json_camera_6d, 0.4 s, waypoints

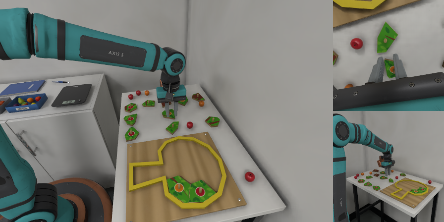R 22 9 700, 4 80 59, -99 12 -9, 22. Base. Camera 483, -4 -80 -60
{"arm": {"position": [0.022, 0.009, 0.700], "rotation": [0.143, 0.582, -0.800, -0.989, 0.116, -0.092], "gripper": 0.022}, "base": [0.000, 0.000, 0.000]}

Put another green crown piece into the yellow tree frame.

{"arm": {"position": [0.010, -0.022, 0.745], "rotation": [0.154, 0.589, -0.794, -0.987, 0.124, -0.100], "gripper": 0.022}, "base": [0.000, 0.000, 0.000]}
